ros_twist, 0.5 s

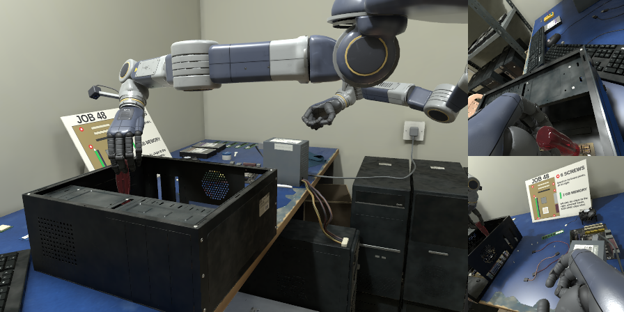R 565 -64 215, -59 58 -56, 74 67 -9, 8, tips 18 30 106, 18 64 108, 7 43 74, -10 40 66, -21 40 59. L 457 580 187, -2 1 -100, 89 -45 -2, 23, tips 16 -28 125, 20 -68 126, 4 -64 125, -13 -59 121, -28 -61 109. Base. Camera -421 692 411, 88 -40 -24, -42 -91 -2

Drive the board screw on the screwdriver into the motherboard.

right_twist: {linear: {x: 0.000, y: 0.000, z: 0.000}, angular: {x: 0.00, y: 0.00, z: 0.00}}
right_gripper: {position: 0.008}
right_thumb: {thumb_x: 0.000, thumb_y: 0.000, thumb_z: 0.000}
right_index: {index_x: 0.000, index_y: 0.000, index_z: 0.000}
right_middle: {middle_x: 0.000, middle_y: 0.000, middle_z: 0.000}
right_ring: {ring_x: 0.000, ring_y: 0.000, ring_z: 0.000}
right_little: {little_x: 0.000, little_y: 0.000, little_z: 0.000}
left_twist: {linear: {x: -0.004, y: 0.000, z: 0.000}, angular: {x: 0.02, y: -0.02, z: -0.99}}
left_gripper: {position: 0.008}
left_thumb: {thumb_x: 0.000, thumb_y: 0.000, thumb_z: 0.000}
left_index: {index_x: 0.000, index_y: 0.000, index_z: 0.000}
left_middle: {middle_x: 0.000, middle_y: 0.000, middle_z: 0.000}
left_ring: {ring_x: 0.000, ring_y: 0.000, ring_z: 0.000}
left_little: {little_x: 0.000, little_y: 0.000, little_z: 0.000}
cmd_vel: {linear: {x: 0.000, y: 0.000}, angular: {z: 0.000}}
